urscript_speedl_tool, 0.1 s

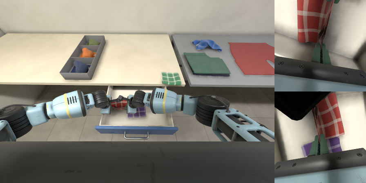R -76 638 322, -42 89 19, 0 -22 98, 3. L -189 637 319, -1 97 24, 1 24 -97, 3. Base. Head 0 54. Camera 1352, 0 81 59, 100 0 0

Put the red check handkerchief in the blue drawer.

speedl(in_tool([-0.014, -0.066, 0.031, 0.20, 0.00, 0.09]), a=5) # right
rq_move(254) # right
speedl(in_tool([-0.001, 0.064, 0.032, -0.21, 0.00, 0.00]), a=5) # left
rq_move(254) # left
set_base([0.000, 0.000, 0.00])
set_head([0.00, 0.00])
